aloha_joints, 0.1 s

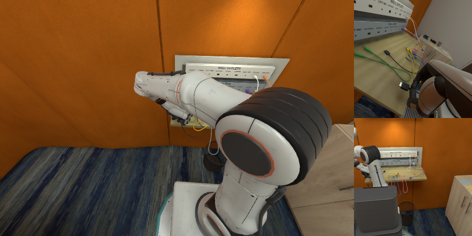R joints -41 6 106 -68 112 102, 461 168 915, 9 -3 -100, 0 -100 3, 0, tips 24 55 155, 27 75 157, 9 62 97, -14 59 86, -30 57 78. Torso joints 353. Base. Camera 19 162 1418, 67 4 -74, 7 -100 0
[-0.712, 0.109, 1.858, -1.182, 1.948, 1.779, 0.00, 0.024, 0.055, 0.155, 0.027, 0.075, 0.157, 0.009, 0.062, 0.097, -0.014, 0.059, 0.086, -0.030, 0.057, 0.078, 0.353, 0.000, 0.000, 0.000]

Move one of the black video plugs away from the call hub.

[-0.706, 0.158, 1.814, -1.177, 1.968, 1.763, 0.00, 0.025, 0.059, 0.153, 0.027, 0.070, 0.155, 0.009, 0.062, 0.097, -0.014, 0.059, 0.086, -0.030, 0.057, 0.077, 0.353, 0.000, 0.000, 0.000]
